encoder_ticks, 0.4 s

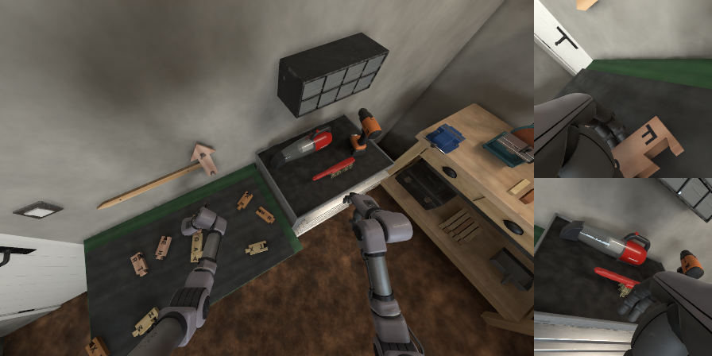R joints -8 18 123 13 -76 10, 430 -330 1151, 0 0 -100, 100 0 0, 65, tips 15 6 124, 24 87 126, 5 87 125, -11 40 66, -27 37 60. L joints 10 -1 54 -40 -72 109, 418 363 920, -1 0 -100, 6 -100 0, 39, tips 16 -19 124, 23 -74 125, 5 -73 125, -12 -43 56, -28 -40 51. Torso joints 753. Base. Head 0 63. Camera 223 0 1846, 45 0 -89, 0 -100 0
1954,2248,3442,2194,1183,2157,65,15,6,124,24,87,126,5,87,125,-11,40,66,-27,37,60,2159,2033,2667,1589,1223,3292,39,16,-19,124,23,-74,125,5,-73,125,-12,-43,56,-28,-40,51,753,0,0,2048,2047,2765

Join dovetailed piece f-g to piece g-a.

1955,2248,3442,2194,1183,2156,65,15,6,124,24,87,126,5,87,125,-11,40,66,-27,38,59,2170,2034,2628,1585,1245,3311,25,16,-31,122,22,-68,124,5,-67,123,-12,-42,56,-27,-40,51,753,0,0,2048,2048,2765
